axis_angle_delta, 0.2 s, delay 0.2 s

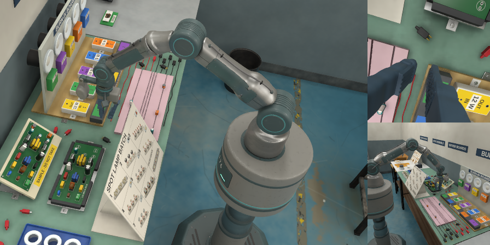R 599 -322 101, 1 0 -100, 93 -36 1, 21. Base. Camera 771 1005 1523, -25 -64 -73, -96 22 15

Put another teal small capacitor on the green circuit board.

position: -7.1 -7.2 -0.1; rotation: -0.32 0.95 -0.02 0.4
